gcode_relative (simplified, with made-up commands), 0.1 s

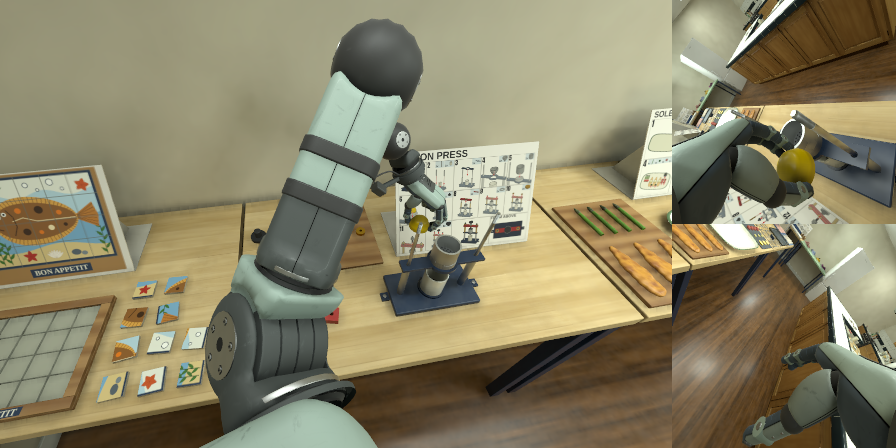R 444 -221 1182, 0 0 -100, 91 -42 0, 81, tips 13 -8 103, 20 86 105, 5 88 106, -9 34 55. L 449 403 1083, -1 0 -100, -70 71 1, 38, tips 13 -10 105, 20 -61 105, 5 -61 105, -8 -36 47. Base. Head 65 46. Camera 87 74 1553, 29 63 -72, 91 -42 0

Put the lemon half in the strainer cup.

T1 G91 G1 X0.1 Y-0.5 Z-0.1
T2 G91 G1 X12.0 Y-16.0 Z-1.2 A0.0 B0.0 C0.0 S23.2
